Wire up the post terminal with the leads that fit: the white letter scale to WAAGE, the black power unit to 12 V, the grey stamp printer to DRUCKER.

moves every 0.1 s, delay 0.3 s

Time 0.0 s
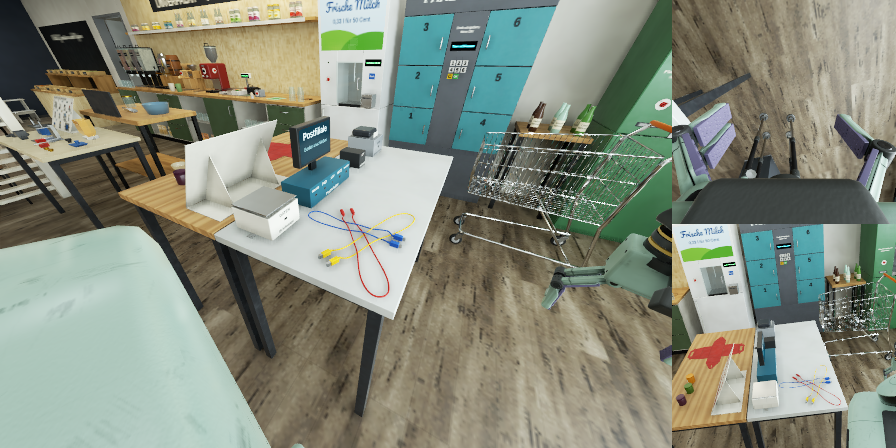C536 R602589298500600500569500428120e590549211

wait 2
B501498502
B503496504
B505494506
B507493507
B508491510
B510489512
B511487514
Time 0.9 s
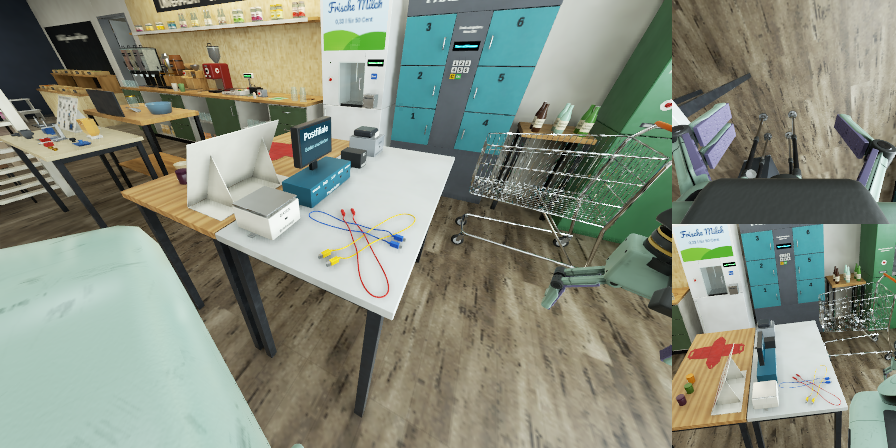C536 R602589298500600500569500428120e590549210

B513485515
B514483517
B516482518
B517480520
B519479522
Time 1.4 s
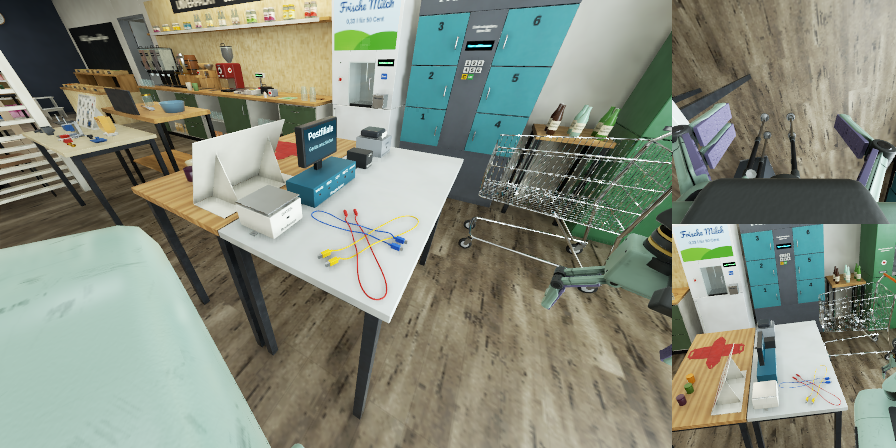C536 R602589298500600500569500428120e589549210

B520477525
B522475526
B523473528
B525472529
B526471530
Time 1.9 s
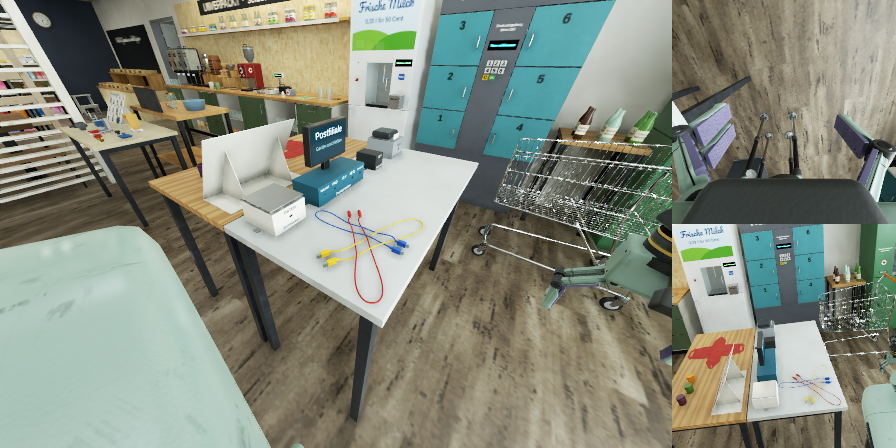C536 R602589298500600500569500428120e590549211

B528469532
B529467535
B530467535
B531466536
B532464538
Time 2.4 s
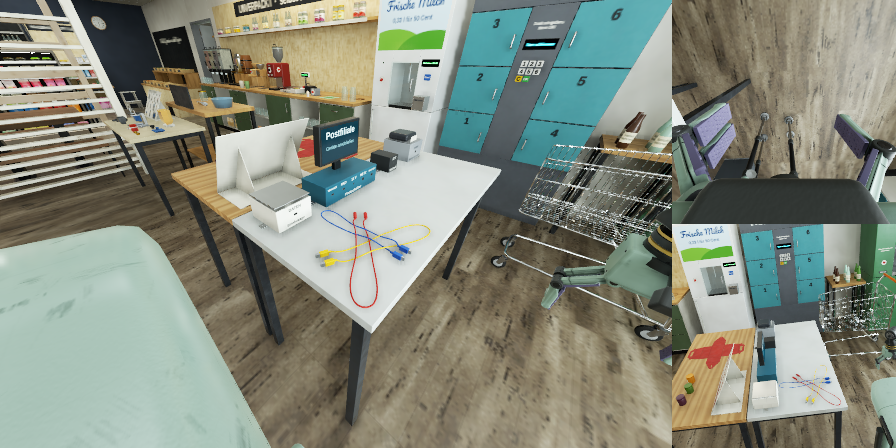C536 R602589298500600500569500428120e588549210

B533462540
B535461541
B536461541
B537460543
B537459543
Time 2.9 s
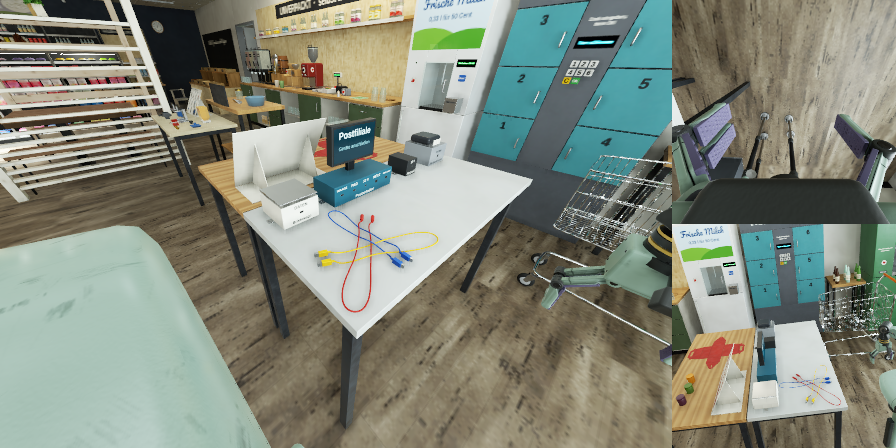C536 R602589298500600500569500428120e590549211

B538458545
B539458545
B540456547
B540456546
B541455547
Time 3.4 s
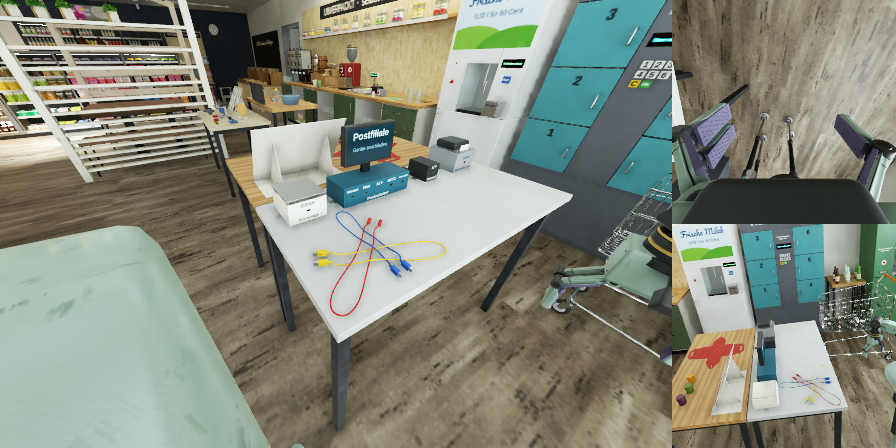C536 R602589298500600500569500428120e587549209

B541455548
B542454550
B543453550
B544453550
B543453549
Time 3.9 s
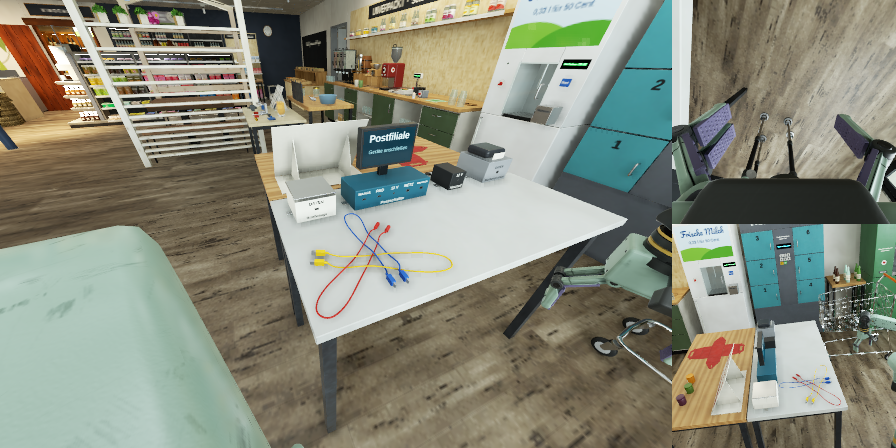C536 R602589298500600500569500428120e587549209

B543453550
B543452551
B543453550
B543453550
B544453550
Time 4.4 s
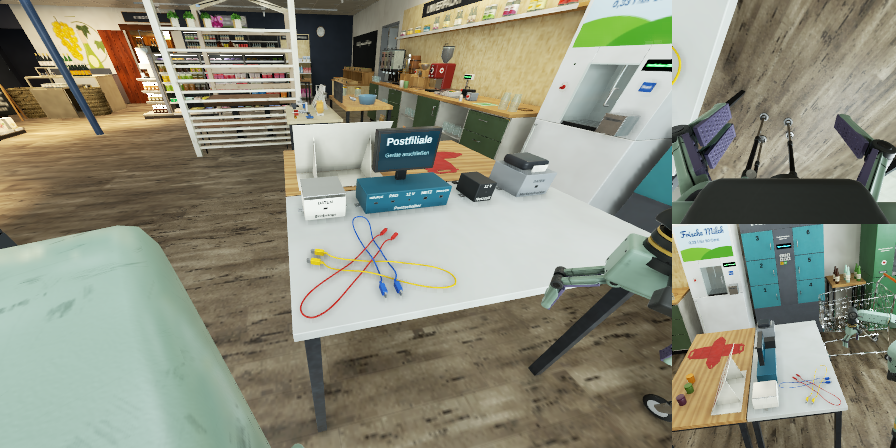C536 R602589298500600500569500428120e587549209

B544453551
B544453550
B543453550
B543453550
B542454549
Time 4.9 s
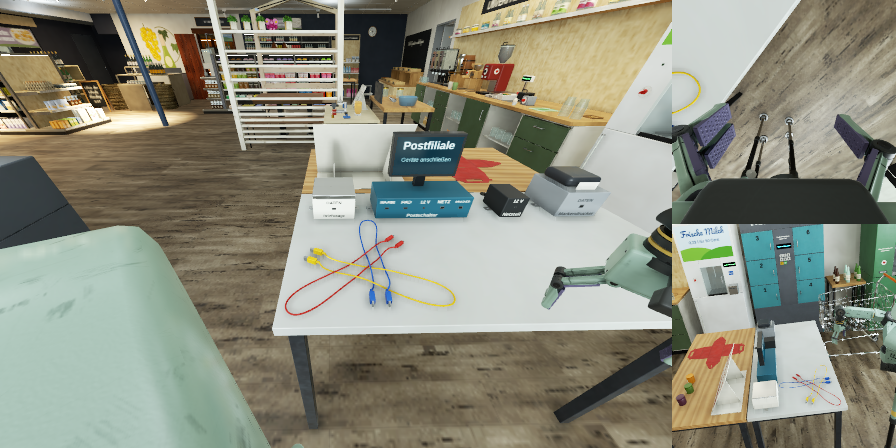C536 R602589298500600500569500428120e587549209

B542454549
B542454549
B540456547
B540456546
B539457545
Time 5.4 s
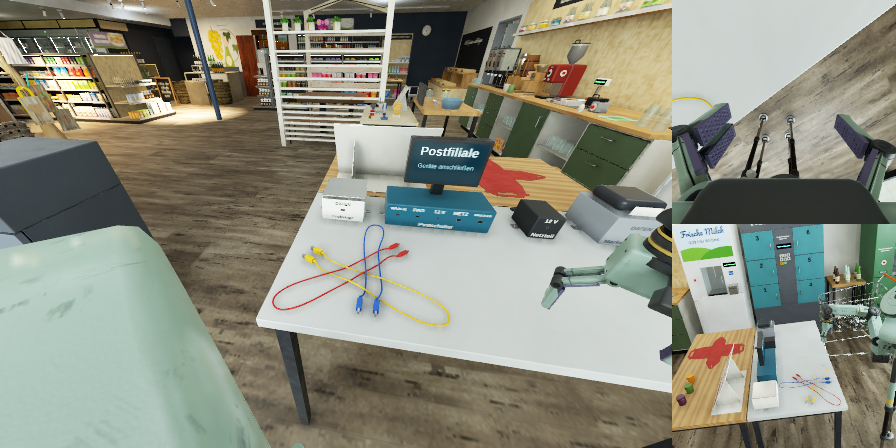C536 R602589298500600500569500428120e587549209

B539457545
B538459544
B536460542
B535461542
B535461541
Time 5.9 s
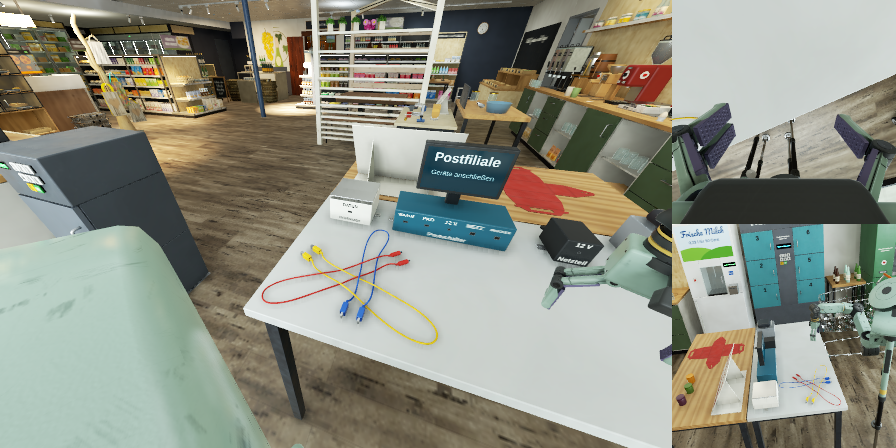C536 R602589298500600500569500428120e587549209

B534463539
B533464538
B531465537
B530465536
B529467534
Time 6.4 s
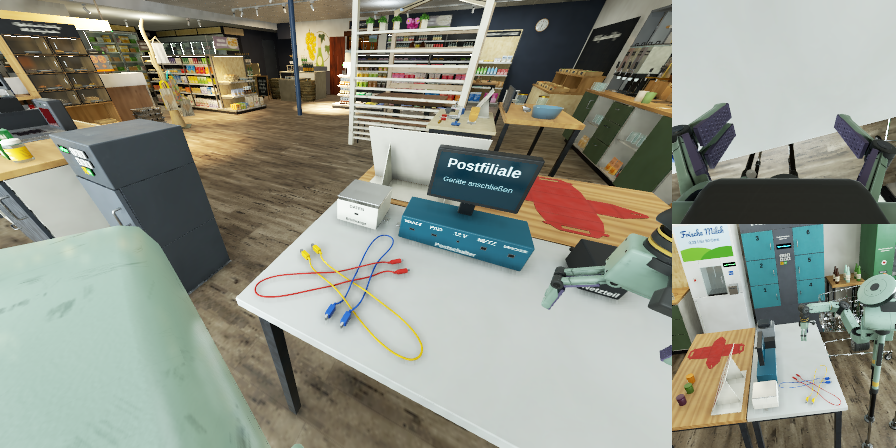C536 R602589298500600500569500428120e588549209

B528468533
B527470531
B525472529
B524473529
B522475527
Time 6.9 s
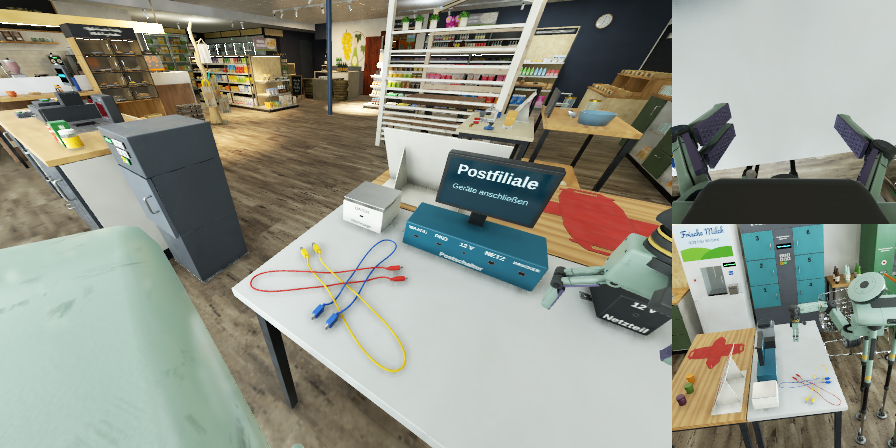C536 R602589298500600500569500428120e590549211

B521476525
B520478523
B518480521
B516481520
B515483518
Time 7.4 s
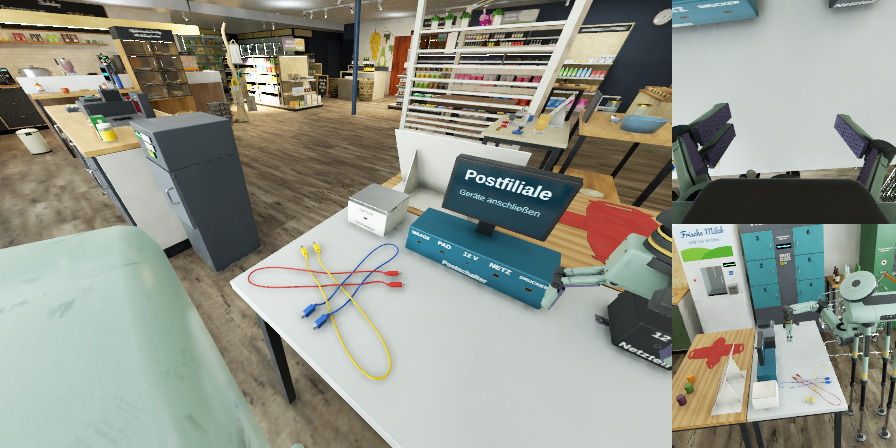C536 R602589298500600500569500428120e589549210

B513484516
B512486514
B510488512
B509490510
B507492508
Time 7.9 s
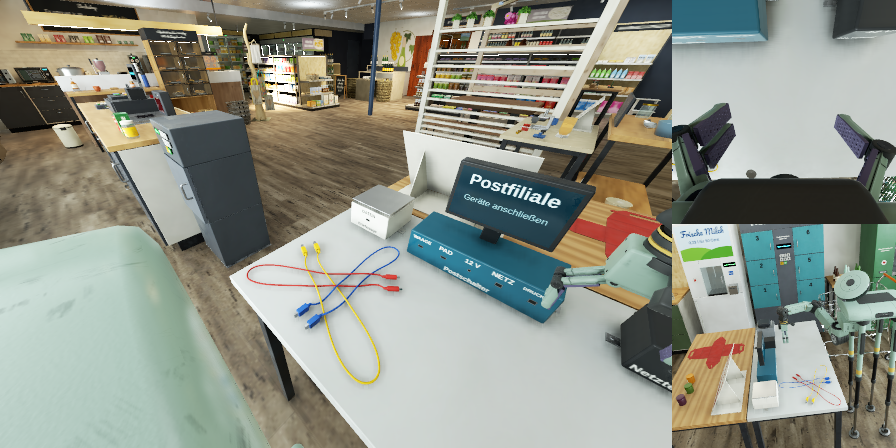C536 R602589298500600500569500428120e589549210

B505494506
B503496505
B502498503
hold
hold
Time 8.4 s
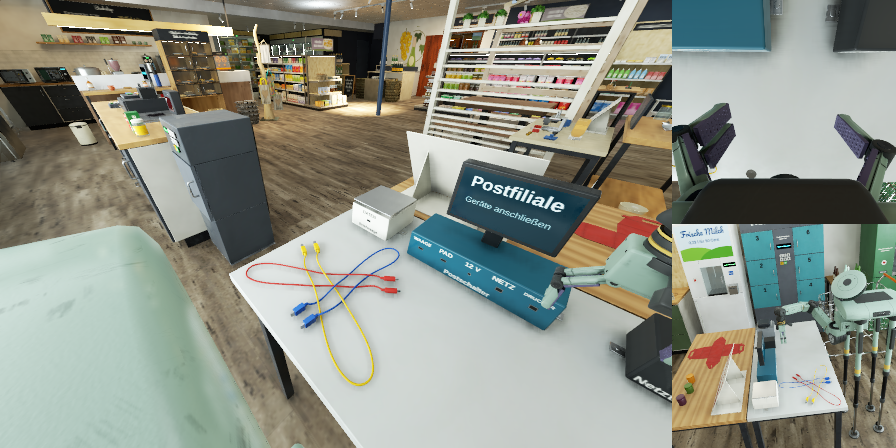C536 R602589298500600500569500428120e590549211

hold
R494501504500498500500
R487502509501496501492
R476503517501493501500
R467504524501490502485
R458505531502488502500
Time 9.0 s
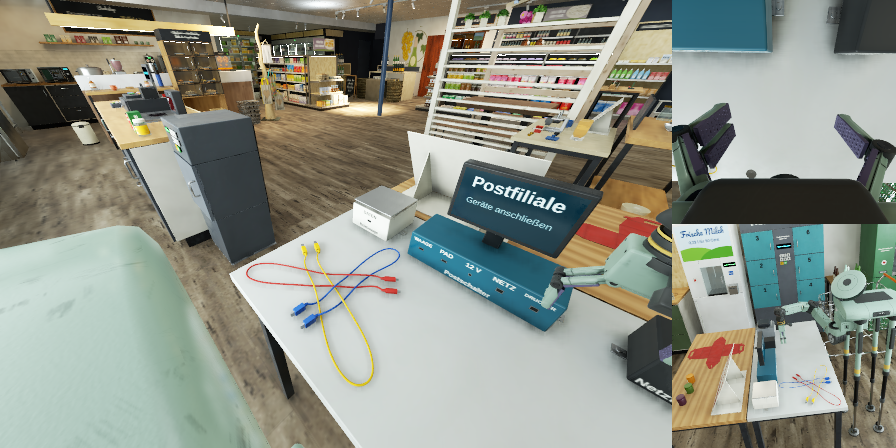C536 R601589298500600500570500429120e590549211

R452506535502486503489e507499531
R449507537502485503500e506499537
R448507538502484503486e505500542
R449507537502485504500e504502543
R448507538502484504487e502502547
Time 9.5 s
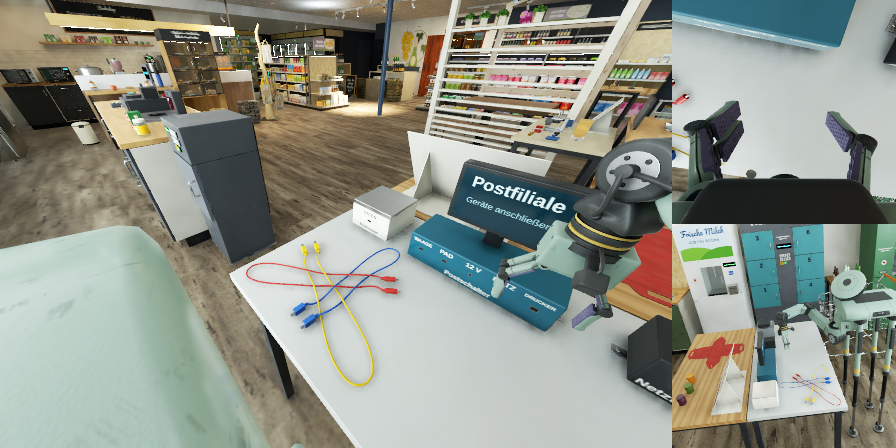C536 R583591311496600502582504442101e593550222

R448507538502484504500e504515554
R449507538502484504487e502521558
R449507538502485504500
R449507538501485504487
R449506537501485503500
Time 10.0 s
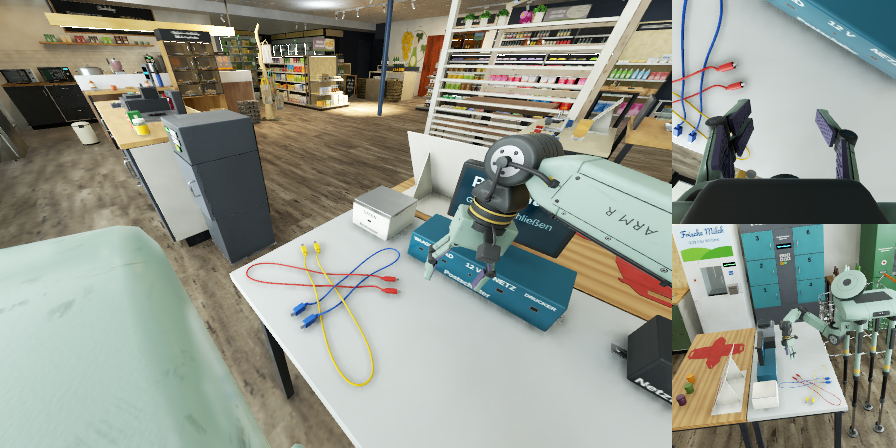C536 R557594330490599503594510468079e595551246

R449507538501485504488
R449507538501485504500
R450507538501485504488
R450507538501485504500e467506549
R449507538501485504488
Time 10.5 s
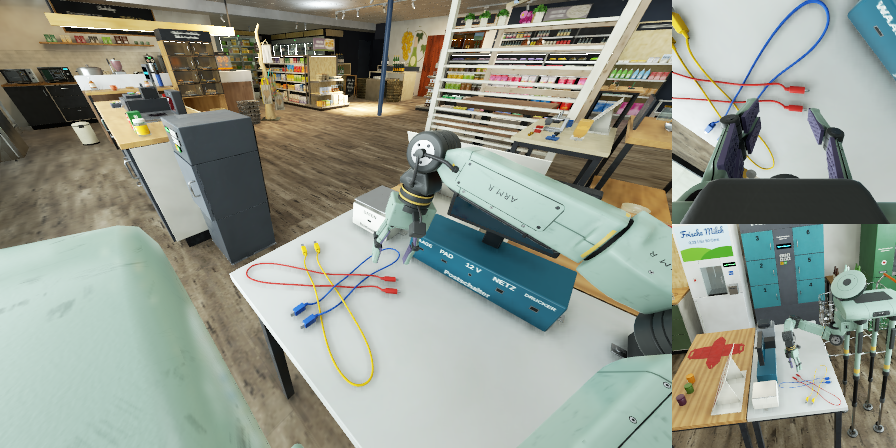C536 R530598350483599500598517495060e589557276

R450507538501485503500
R453509536500486503492
R460512530500489503500
R468514524501492502500
R479515518501496501500
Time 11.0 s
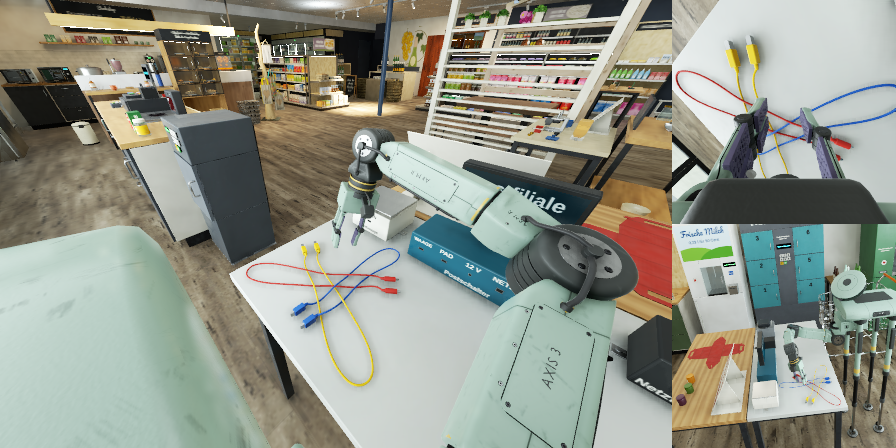C536 R503602369478597494595523521040e570561302

R486515512
R493512507
R496508504501500500500
R499504502
hold
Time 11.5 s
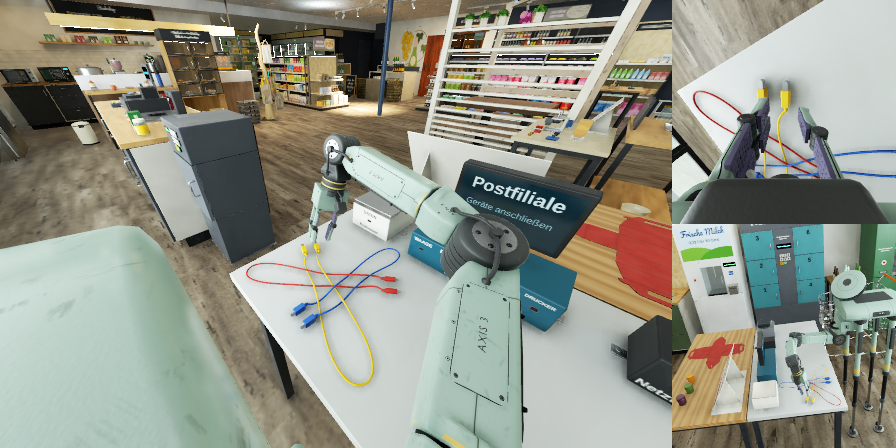C536 R488609381476597490591526533036e555566315

hold
hold
hold
R502501498500500500482
R504502496
R505503495
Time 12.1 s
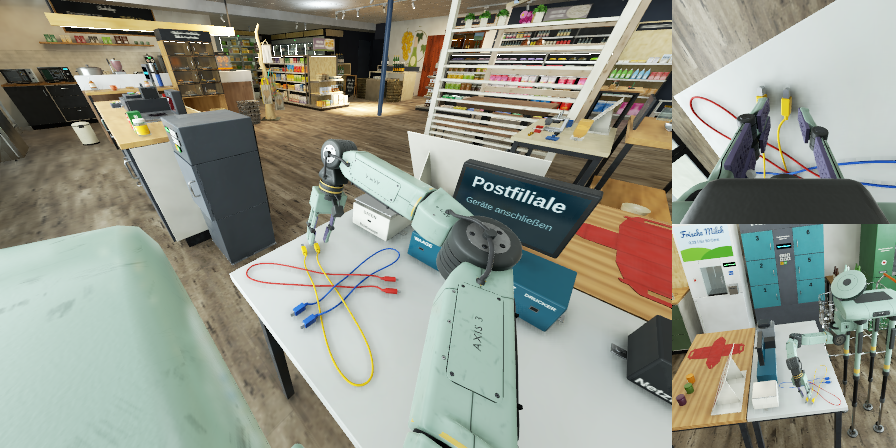C536 R487611382476597491591526533037e555567315

R505504495
R503507497
R501510499
R500509500
R500507500
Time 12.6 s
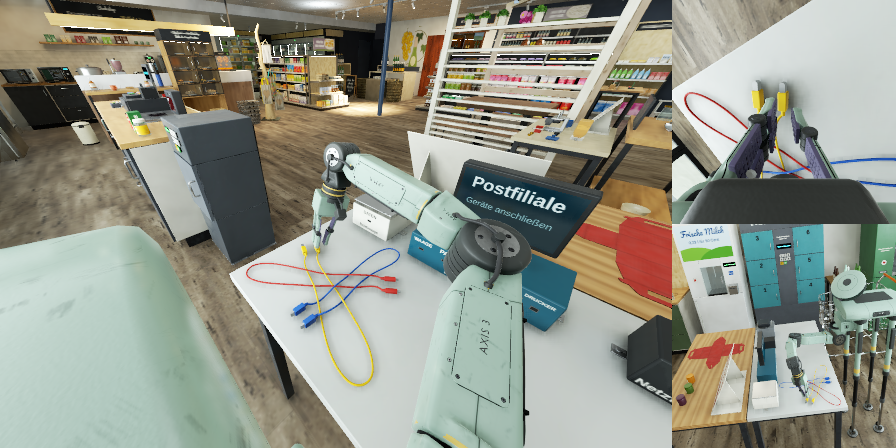C536 R489612380476597491591526533018e557568314

R500505500
R500504500
R499502500
R498502500
R497502499
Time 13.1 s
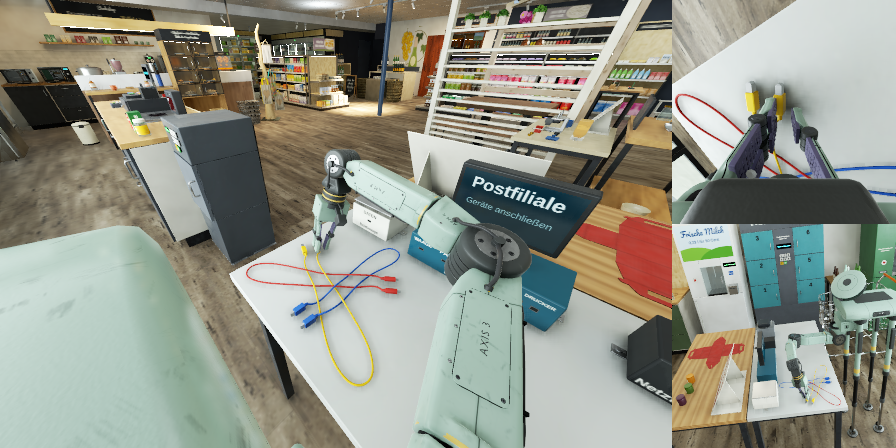C536 R489616379476597491591526533018e558570314

R496502499
R495503499
R496503499
R497504499
R498504500
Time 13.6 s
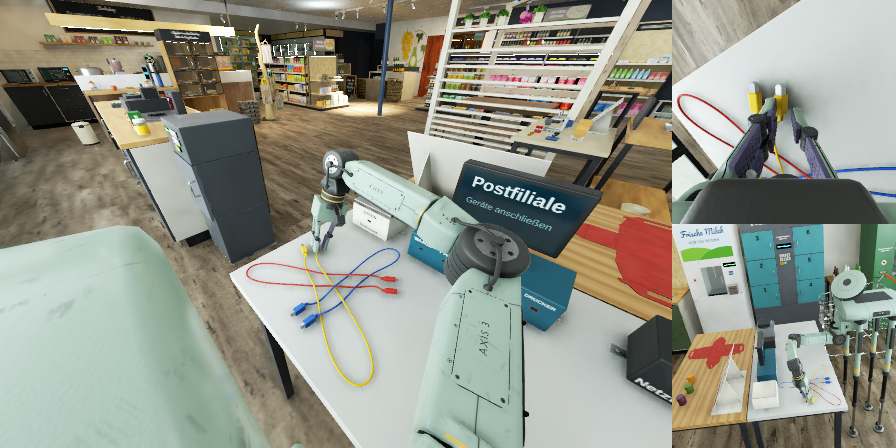C536 R488616379475597491591526533019e558570314

R499505500
R500506500
R500505500500501500494
hold
hold
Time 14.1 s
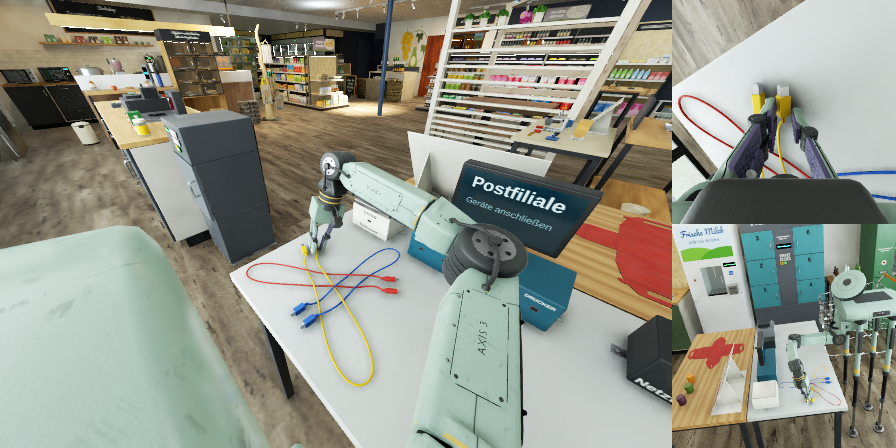C536 R486617379475597491591526533019e557570315

R500505500
R499505500500500498500
R498506500501500493500
R497507499504500487500
R496508499505500483500
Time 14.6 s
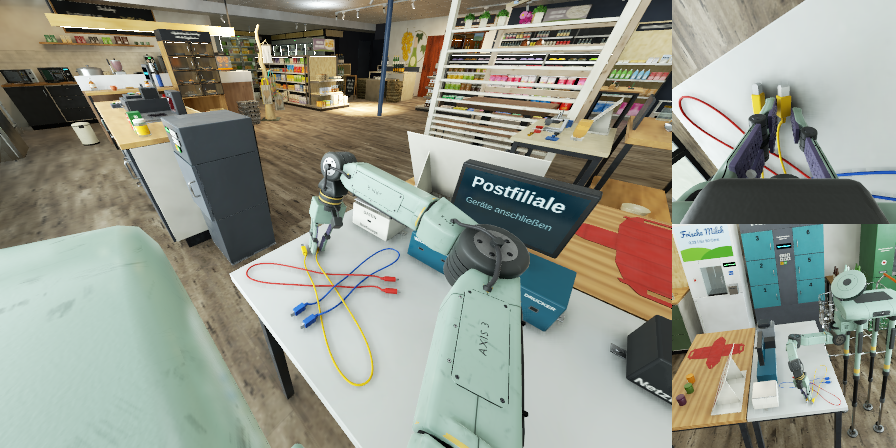C536 R486617379475596492591526533017e558571314

R496509499505500483500
R497509499503500488500e486487503
R499509500501500496490
hold
hold
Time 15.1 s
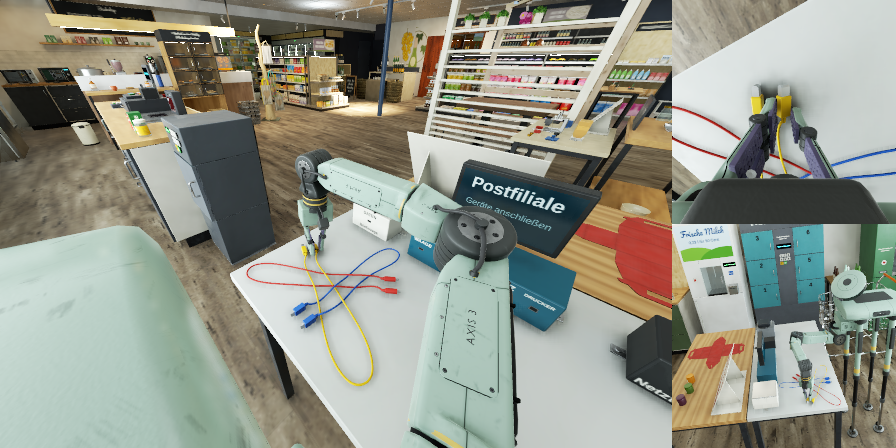C536 R485617378499600500594501534017e552563316

hold
hold
hold
R500501501500500500500
hold
R500503500499500500494
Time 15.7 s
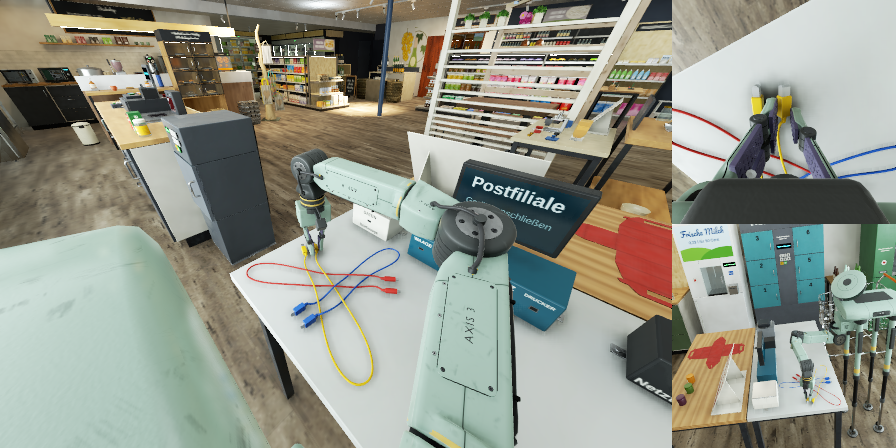C536 R484617378500600501594500534015e550561316

R500504500499500500500
R500501500500500500500
hold
hold
hold
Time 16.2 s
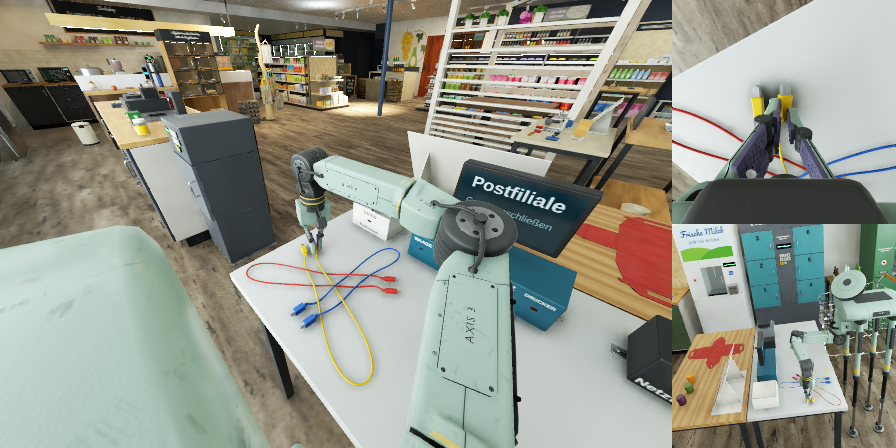C536 R485616378500600501594500534008e550561316

hold
R500500500
hold
hold
hold
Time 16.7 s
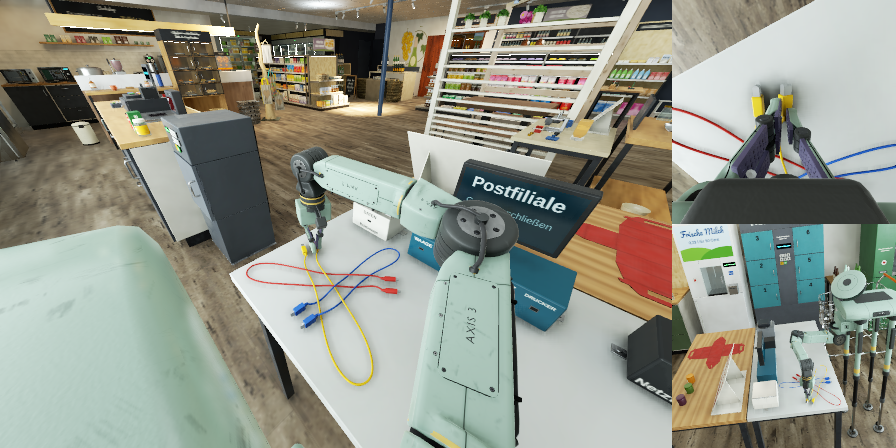C536 R485616378500600502594500534006e551560315

R500501500500500500518
hold
hold
hold
hold
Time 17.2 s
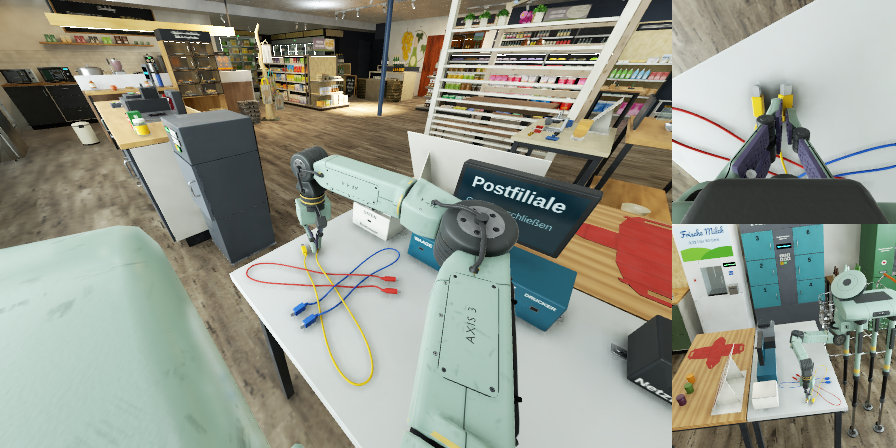C536 R485615378499600502594500534006e551560315

hold
hold
R500504500499500500500
R500507499498500500500
R500501499497500500500
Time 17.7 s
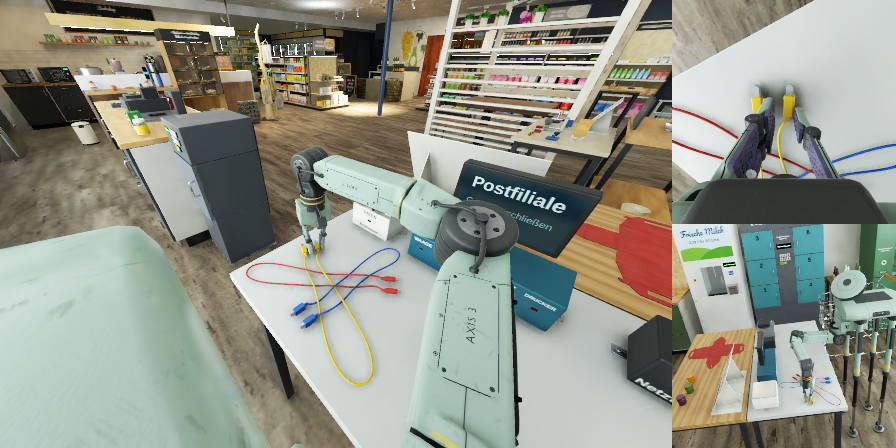C536 R485616378500600502594500534024e551560315

R501491500497500502506
R502485501496500506500
R505484502495500511509
R507488502495499513500
R507492503495499513500
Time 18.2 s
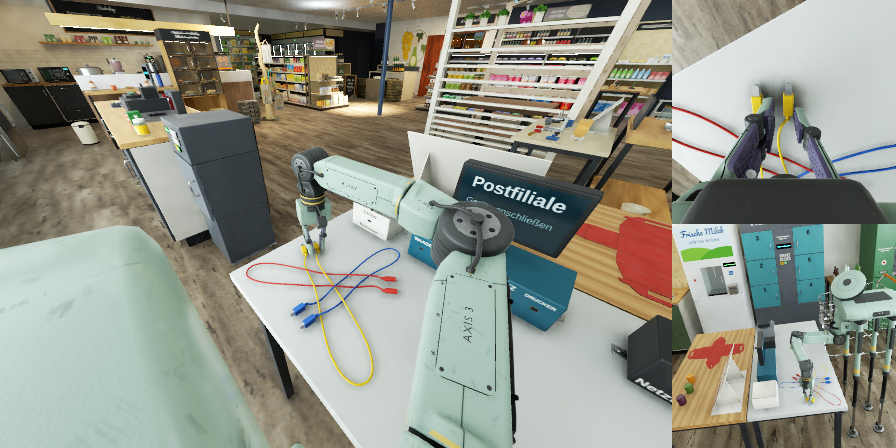C536 R485615378499600498594502534025e550561316

R505496502496500510500
R502500501498500507500
hold
hold
R500500500
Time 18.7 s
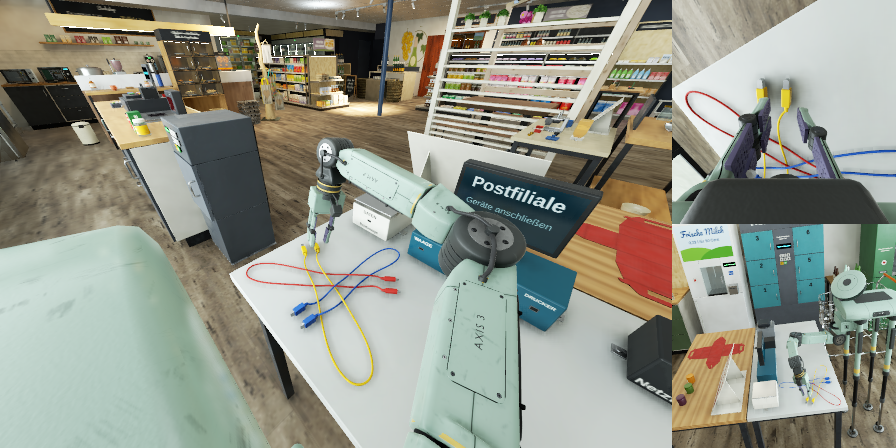C536 R487610379479597490591523533034e555565315

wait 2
R501505501500501500485
R503509502501501500500
R503512502
R501511501
R500509500
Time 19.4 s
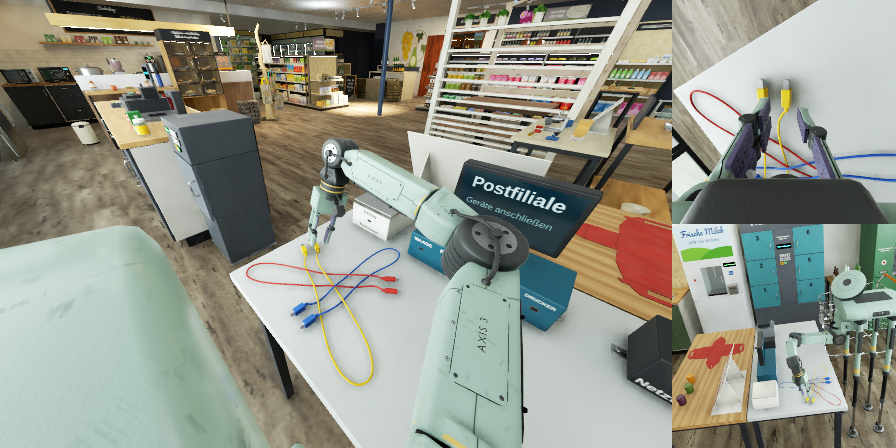C536 R488610379476597490591526533034e556567314

R500507500
R500505500
R500504500
R499502500
R498503499
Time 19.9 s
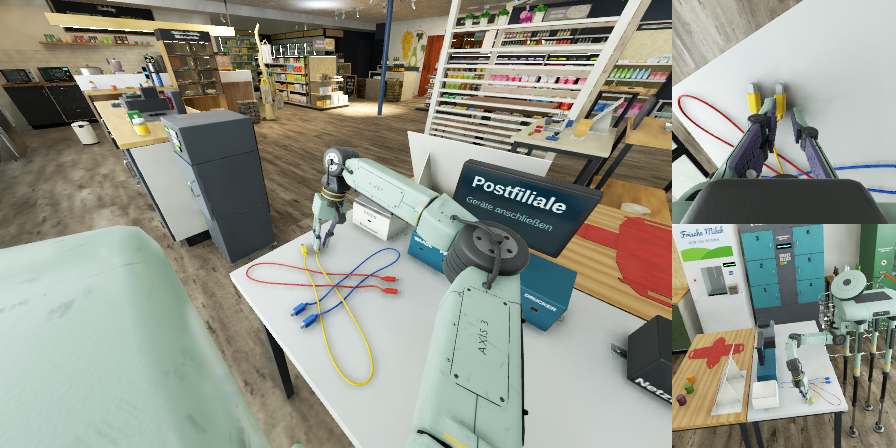C536 R489615380476597491591526533019e557569314

R496503499
R496503498
R496503498
R497503499
R497504499
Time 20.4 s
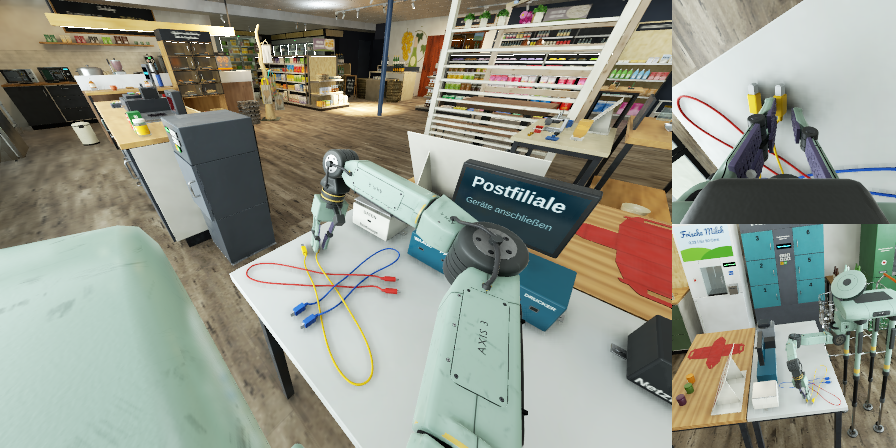C536 R488616380476597491591526533019e557570314

R498505499
R499506500
R500505500
R499502500
R500501500500500500495
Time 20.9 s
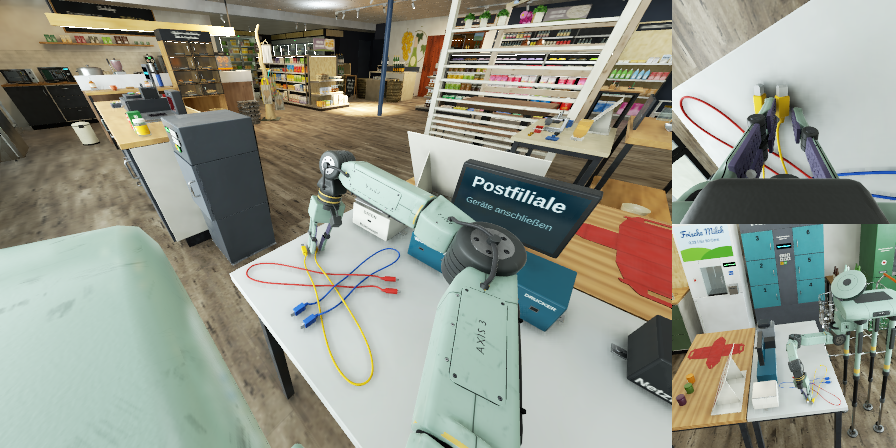C536 R486617379476597491591526533019e557570315

hold
R500501500500500500493
hold
R499501500500500499500
R498501500502500494500
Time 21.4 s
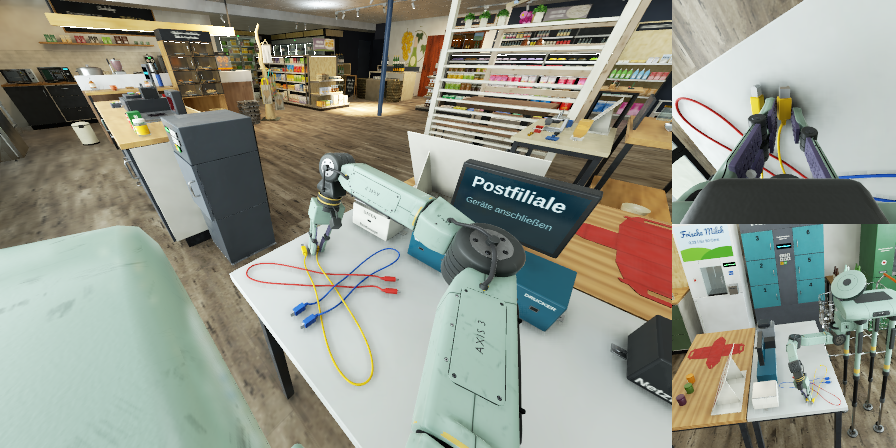C536 R486618379476597491591526533017e557570315

R497502499505500488500
R496502498506500483508
R496502498506500483500
R497502499504500489500
hold
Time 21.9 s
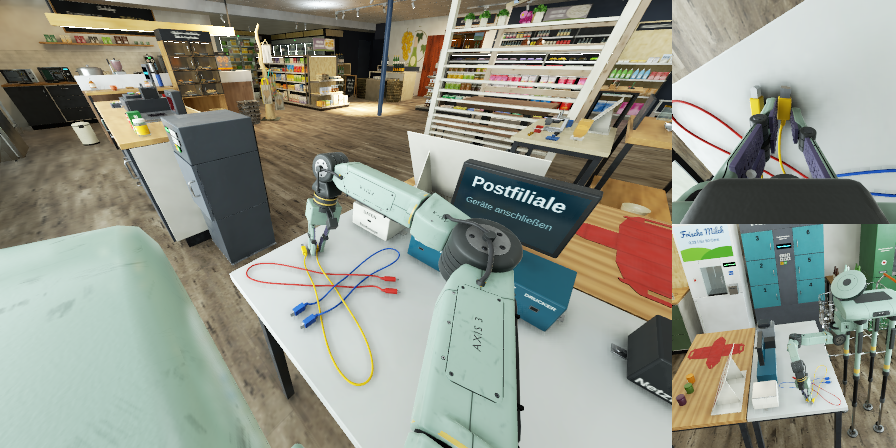C536 R485618379484599494593517533015e555568315

hold
R501501500499500500490
hold
R500501500
hold
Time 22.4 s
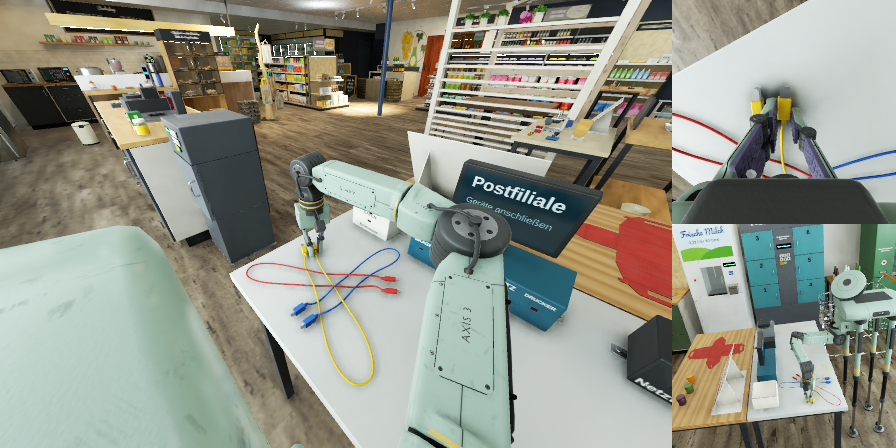C536 R484619378500600500594500534016e550562316

hold
hold
R501495499500502500500
R502488496500505500500
R504477491500511500500
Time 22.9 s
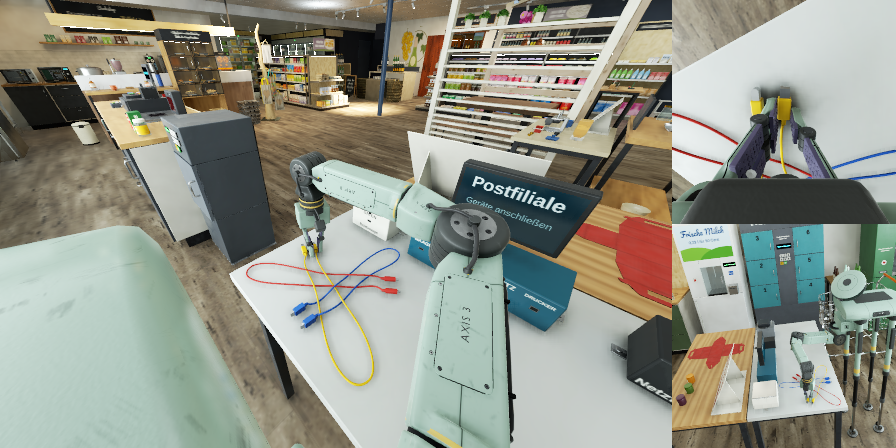C536 R484619378500600500594500534015e550562317

R507470484500517501500
R510464478500526500500
R513463472500533500500e517477480
R514466469499538500500e520484480
R517473467499541501500e522486478
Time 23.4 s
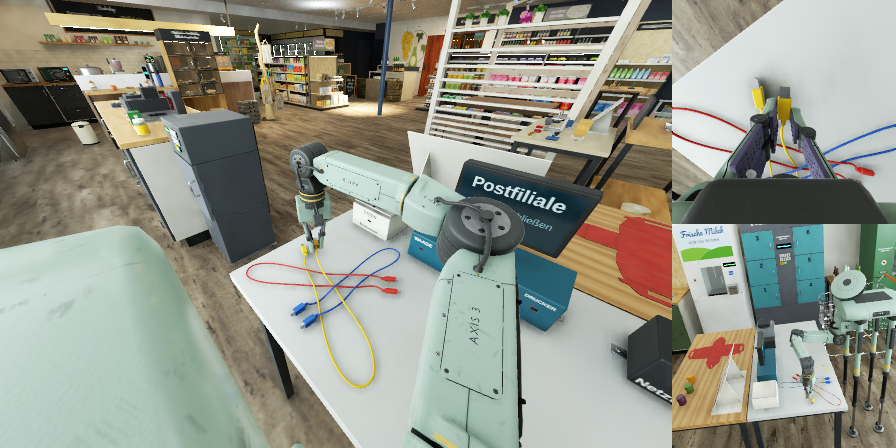C536 R486611375500600500598500520015e552558314

R518481469499542500500e523494480
R518486469499543500500e523493478
R519490470499544500500e524500480
R520493471499544500500e523499478
R522499473499544501500e524501476
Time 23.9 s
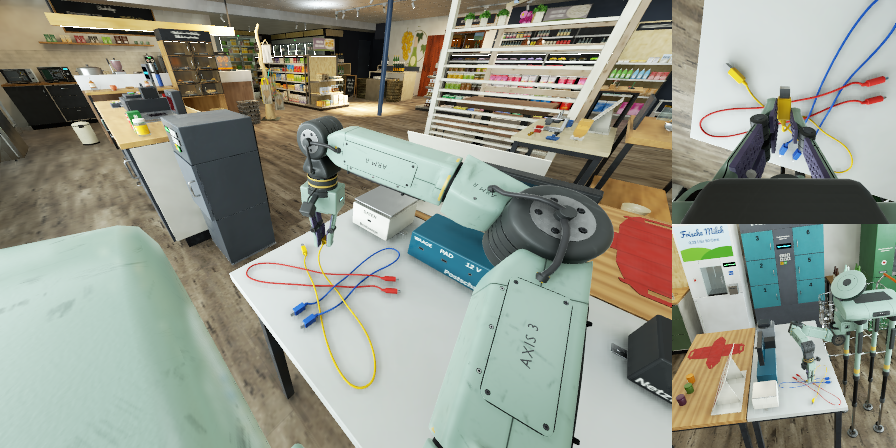C536 R493595359500600501589500455015e563549303

R524504474499544500500e524504476
R524509476499543500500e523502474
R525513477499544500500e523506474
R525516477500543500500e524510473
R526520476500542500500
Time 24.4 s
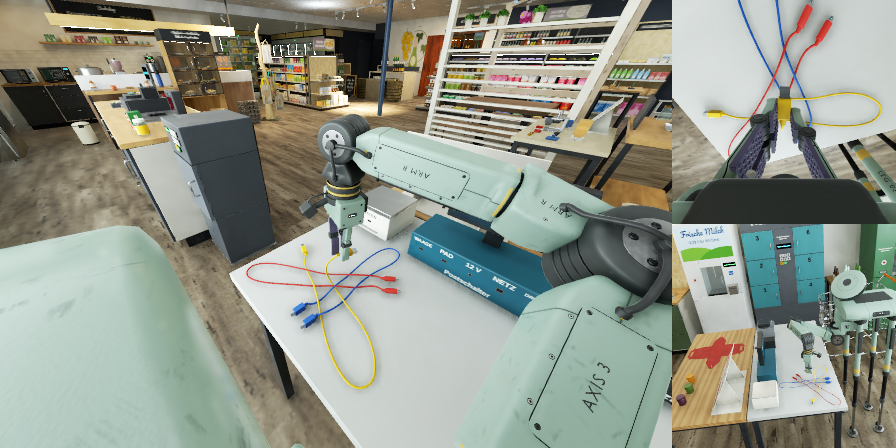C536 R504593345500600500531501405015e575549291

R526524476500539500500
R526528476499535500500e521511468
R524531478499530501500e522524474
R520532483500523501500e517523479
R513527488500515500500
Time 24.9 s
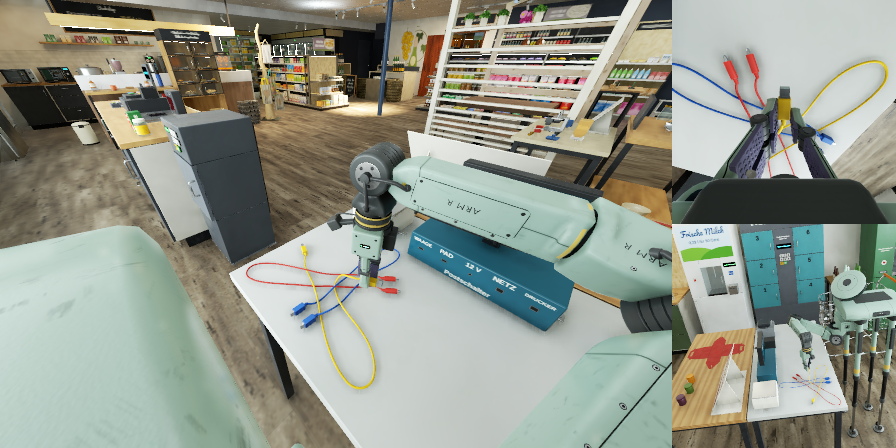C536 R517602332500600501458501409015e587551275

R507521492500508499500
R503514497
R501508499500501500500
R501504500
hold
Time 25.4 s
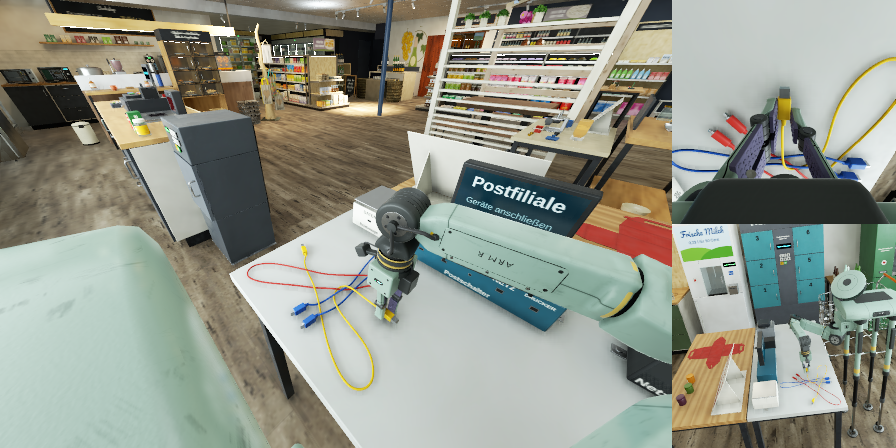C536 R526616325499600501429500430015e594559264

hold
R500500500500500500513
hold
hold
hold
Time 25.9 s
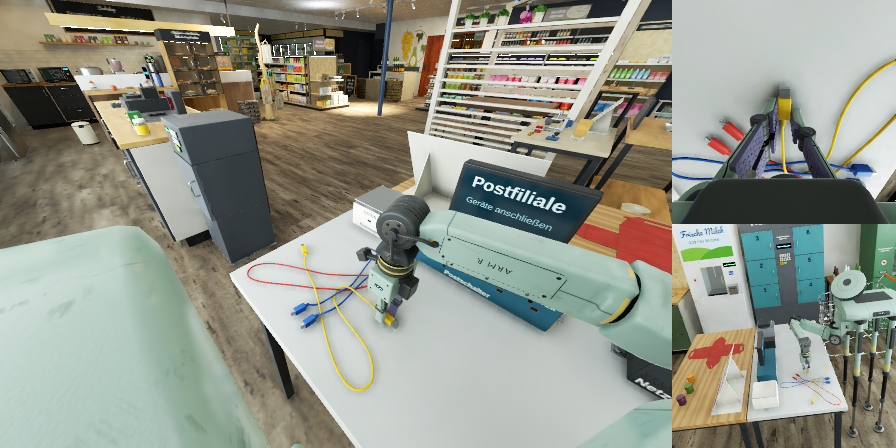C536 R527619324500600500427500431015e595560264

hold
hold
R500496500
R500490500
R500482501499499500500
